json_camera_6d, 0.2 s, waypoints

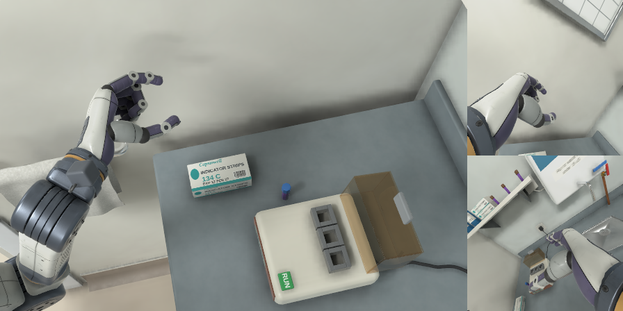R 5 268 492, 25 -68 69, 96 23 -12, 96, tips 15 -12 123, 21 106 124, 4 106 125, -13 107 122, -28 104 102. L -103 -78 711, 80 -27 54, 39 92 -11, 31, tips 15 -15 124, 15 -78 125, 6 -43 74, -10 -40 66, -22 -39 60. Camera 914, -4 -47 -88
{"right": {"position": [0.005, 0.268, 0.492], "rotation": [0.078, -0.698, -0.712, 0.965, 0.233, -0.122], "gripper": 0.096, "thumb": [0.015, -0.012, 0.123], "index": [0.021, 0.106, 0.124], "middle": [0.004, 0.106, 0.125], "ring": [-0.013, 0.107, 0.122], "little": [-0.028, 0.104, 0.102]}, "left": {"position": [-0.103, -0.078, 0.711], "rotation": [0.466, -0.298, -0.833, 0.387, 0.916, -0.111], "gripper": 0.031, "thumb": [0.015, -0.015, 0.124], "index": [0.015, -0.078, 0.125], "middle": [0.006, -0.043, 0.074], "ring": [-0.010, -0.040, 0.066], "little": [-0.022, -0.039, 0.060]}}

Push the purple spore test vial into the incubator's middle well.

{"right": {"position": [0.005, 0.268, 0.492], "rotation": [0.079, -0.698, -0.712, 0.965, 0.233, -0.122], "gripper": 0.096, "thumb": [0.015, -0.012, 0.123], "index": [0.021, 0.106, 0.124], "middle": [0.004, 0.106, 0.125], "ring": [-0.013, 0.107, 0.122], "little": [-0.028, 0.104, 0.102]}, "left": {"position": [-0.071, -0.068, 0.746], "rotation": [0.540, -0.228, -0.810, 0.206, 0.969, -0.135], "gripper": 0.014, "thumb": [0.016, -0.031, 0.121], "index": [0.016, -0.062, 0.122], "middle": [0.006, -0.043, 0.072], "ring": [-0.010, -0.040, 0.063], "little": [-0.021, -0.039, 0.058]}}
